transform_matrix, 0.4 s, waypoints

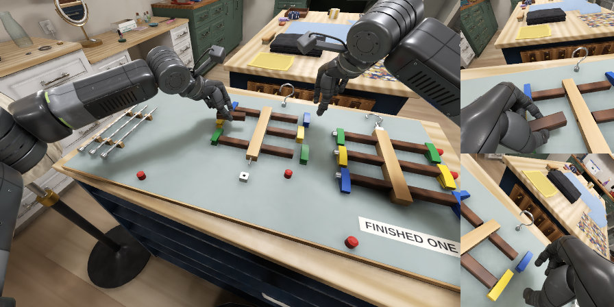R 625 -152 118, 0 0 -100, 100 -1 0, 24, tips 15 19 124, 15 75 125, 6 43 75, -10 40 66, -21 39 59. L 628 85 72, 0 -50 -87, -100 -1 1, 8, tips 16 -28 124, 17 -57 126, 7 -45 63, -10 -42 56, -22 -41 51. Base. Camera 159 12 390, 69 11 -72, 14 -99 -2
right matrix: 0.006 1.000 0.000 0.625 1.000 -0.006 -0.001 -0.152 -0.001 0.000 -1.000 0.118; gripper: 0.024; thumb: 0.015 0.019 0.124; index: 0.015 0.075 0.125; middle: 0.006 0.043 0.075; ring: -0.010 0.040 0.066; little: -0.021 0.039 0.059
left matrix: 0.017 -1.000 -0.004 0.628 -0.869 -0.013 -0.495 0.085 0.495 0.012 -0.869 0.072; gripper: 0.008; thumb: 0.016 -0.028 0.124; index: 0.017 -0.057 0.126; middle: 0.007 -0.045 0.063; ring: -0.010 -0.042 0.056; little: -0.022 -0.041 0.051
base: 0.000 0.000 0.000

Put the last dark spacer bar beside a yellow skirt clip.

right matrix: 0.006 1.000 0.000 0.625 1.000 -0.006 -0.001 -0.153 -0.001 0.000 -1.000 0.118; thumb: 0.015 0.020 0.125; index: 0.015 0.075 0.126; middle: 0.006 0.043 0.074
left matrix: -0.143 -0.986 -0.083 0.641 -0.852 0.166 -0.496 0.067 0.503 0.000 -0.864 0.059; gripper: 0.000; thumb: 0.018 -0.046 0.119; index: 0.019 -0.039 0.118; middle: 0.007 -0.045 0.062; ring: -0.011 -0.042 0.057; little: -0.021 -0.041 0.051
